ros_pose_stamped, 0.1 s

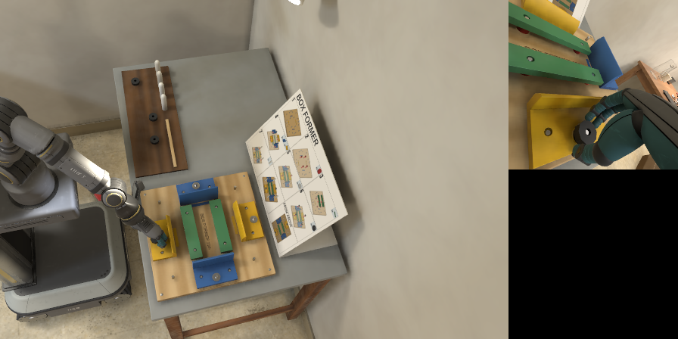R 395 -258 50, 0 0 -100, 63 -77 0, 33, tips 12 16 105, 20 62 105, 5 62 105. Base. Camera 438 -763 1375, 20 44 -88, 96 -25 9
pose: {position: {x: 0.3954, y: -0.2583, z: 0.0498}, orientation: {x: 0.942, y: 0.336, z: 0.000, w: 0.001}}
gripper: {position: 0.0334}
thumb: {thumb_x: 0.0123, thumb_y: 0.0163, thumb_z: 0.1046}
index: {index_x: 0.0203, index_y: 0.0625, index_z: 0.1053}
middle: {middle_x: 0.0055, middle_y: 0.0622, middle_z: 0.1053}
base: {forward: 0.0000, left: 0.0000, turn_left: 0.000}

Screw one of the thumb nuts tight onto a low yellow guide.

pose: {position: {x: 0.3955, y: -0.2580, z: 0.0499}, orientation: {x: 0.943, y: 0.333, z: 0.000, w: 0.001}}
gripper: {position: 0.0318}
thumb: {thumb_x: 0.0124, thumb_y: 0.0184, thumb_z: 0.1046}
index: {index_x: 0.0203, index_y: 0.0604, index_z: 0.1053}
middle: {middle_x: 0.0055, middle_y: 0.0602, middle_z: 0.1053}
